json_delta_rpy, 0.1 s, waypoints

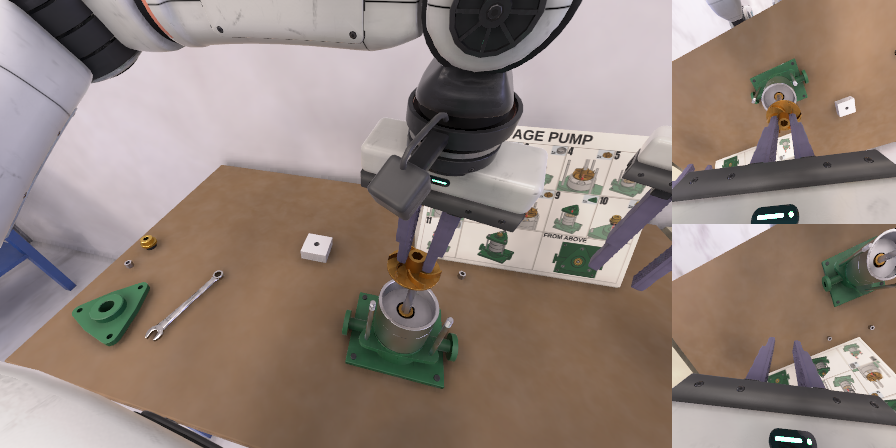R 482 -241 203, 0 0 -100, 42 91 0, 34. L 388 12 226, 21 -2 -98, 13 99 1, 21. Base. Head 21 43. Camera 148 29 481, 69 26 -68, 36 -93 0

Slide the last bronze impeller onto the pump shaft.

{"right": {"position": {"x": 0.2, "y": -0.4, "z": 0.5}, "rotation": {"roll": 0.2, "pitch": -0.2, "yaw": 0.4}}, "left": {"position": {"x": -5.4, "y": -5.8, "z": -0.5}, "rotation": {"roll": -0.3, "pitch": 0.2, "yaw": 0.0}, "grip": 0.00}, "base": {"forward": 0.2, "left": 0.1, "turn_left": 0.0}, "head": {"pan": -0.2, "tilt": 0.0}}
